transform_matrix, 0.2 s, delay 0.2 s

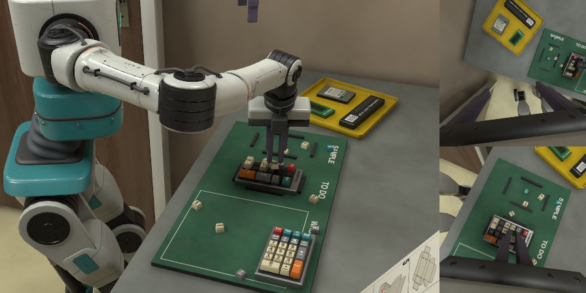R 478 -201 877, 6 25 -97, 98 -19 1, 14. L 480 180 1100, 0 0 -100, 0 -100 0, 128. Base. Camera 182 -1251 1580, 13 84 -53, 99 -15 1
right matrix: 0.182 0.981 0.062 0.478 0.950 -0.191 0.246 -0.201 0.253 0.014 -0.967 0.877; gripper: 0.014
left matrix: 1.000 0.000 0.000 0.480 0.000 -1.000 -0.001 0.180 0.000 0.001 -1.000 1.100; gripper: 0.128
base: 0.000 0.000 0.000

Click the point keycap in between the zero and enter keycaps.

right matrix: 0.431 0.895 0.116 0.418 0.864 -0.447 0.231 -0.180 0.258 0.001 -0.966 0.876; gripper: 0.008
left matrix: 1.000 0.000 0.001 0.480 0.000 -1.000 0.000 0.180 0.001 0.000 -1.000 1.100
